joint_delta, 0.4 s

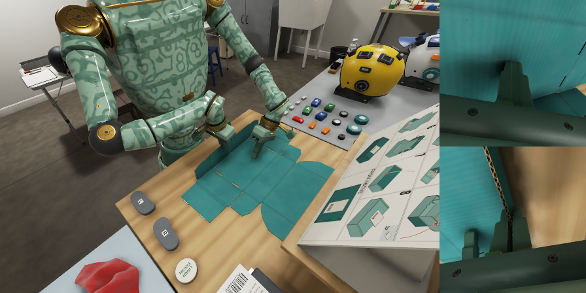R joints 57 26 -83 107 83 -93 17, 370 -30 57, 1 21 -98, -100 0 -1, 3. L joints 41 17 -50 78 87 -89 -118, 465 36 18, -6 -48 -87, -1 -88 48, 0. Torso joints 343. Base. Camera 769 -422 591, -53 49 -69, 72 69 -7

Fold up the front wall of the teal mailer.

R499500501497502502500497 L398645605627603560395500 B500500500
